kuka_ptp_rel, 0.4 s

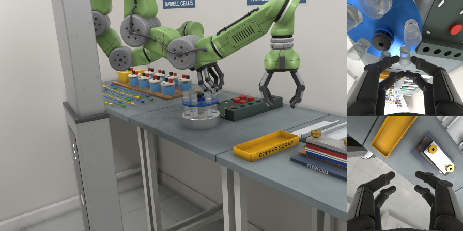R joints 52 -9 62 64 106 164 91, 338 -527 205, 0 0 -100, 79 -61 0, 42, tips 19 -28 146, 18 29 146, -18 29 147, -18 -29 147. L joints -24 -25 44 95 160 115 11, 402 -34 145, 15 -41 -90, 94 35 0, 20, tips 18 18 146, 18 -19 147, -18 -7 143, -18 7 143. Torso joints 848. Base. Camera -345 -1391 508, 36 89 -29, 91 -40 -8

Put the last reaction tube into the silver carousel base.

R: GRIP(42.2)
L: PTP_REL {A1 -0.13, A2 -0.20, A3 1.54, A4 0.54, A5 -1.44, A6 2.49, A7 -0.44}
L: GRIP(29.9)
L: SET_thumb({thumb_x 0.0, thumb_y 6.1, thumb_z 0.4})
L: SET_index({index_x 0.0, index_y -7.1, index_z 0.4})
L: SET_middle({middle_x 0.0, middle_y -9.2, middle_z 1.4})
L: SET_ring({ring_x 0.0, ring_y 9.2, ring_z 1.4})
